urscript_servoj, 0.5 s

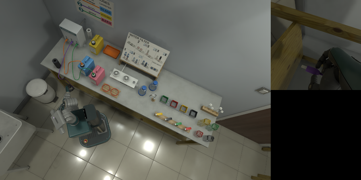R joints 29 5 126 50 -26 30 -83, 115 -601 378, -75 -52 -41, 56 -83 3, 8, tips 18 30 107, 18 63 109, 7 43 68, -9 40 60, -22 40 54. Torso joints 516. Base. Camera -202 278 2400, -21 -28 -94, -94 31 12
servoj([0.5106, 0.0830, 2.1957, 0.8707, -0.4587, 0.5200, -1.4572])
rq_move(233)
set_thumb([0.018, 0.030, 0.107])
set_index([0.018, 0.063, 0.109])
set_middle([0.007, 0.043, 0.068])
set_ring([-0.009, 0.040, 0.060])
set_little([-0.022, 0.040, 0.054])
set_torso([0.516])
set_base([0.000, 0.000, 0.0000])

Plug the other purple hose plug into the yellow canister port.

servoj([0.4978, 0.0965, 2.2004, 0.8395, -0.4560, 0.5333, -1.4611])
rq_move(230)
set_index([0.018, 0.065, 0.108])
set_middle([0.007, 0.043, 0.074])
set_ring([-0.009, 0.040, 0.063])
set_little([-0.021, 0.038, 0.058])
